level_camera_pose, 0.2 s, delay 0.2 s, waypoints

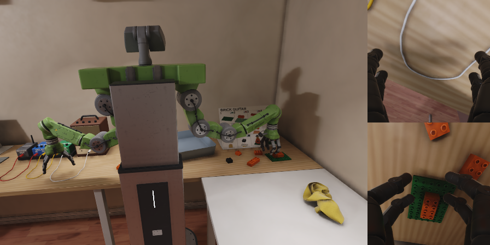R 513 610 1146, 1 100 0, -35 0 94, 46, tips 18 -31 146, 18 31 147, -18 31 147, -18 -31 146. L -753 608 1041, 0 100 0, 82 0 58, 126, tips 18 74 147, 18 -74 147, -18 -74 147, -18 74 147. Base. Camera 673, -1 33 94, 100 4 0
R628652536501600500465500594046t500500500i500500500m500500500r500500500 L312652510500600500582500558126t500500500i500500500m500500500r500500500 B500500500

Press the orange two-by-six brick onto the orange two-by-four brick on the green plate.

R603652528501600500438500578047r500499501
